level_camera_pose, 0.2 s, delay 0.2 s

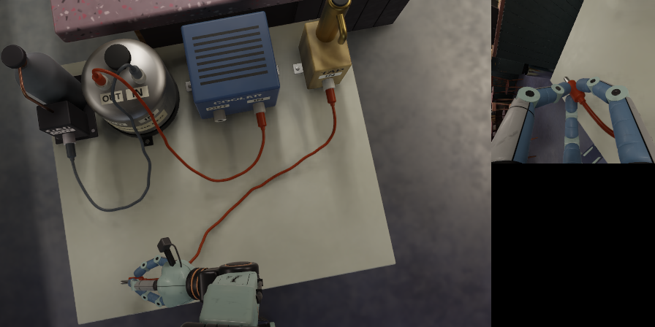R -226 1041 -117, -84 54 -4, 54 84 3, 12, tips 0 -12 145, 15 5 146, -13 5 146. Base. Camera 1096, 0 99 12, 100 0 0
R444760221416554496554584503012t500500500i500500500m500500500 B500500500

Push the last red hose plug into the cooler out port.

R454755231422557527550582472000t500508496i484494492m516494491
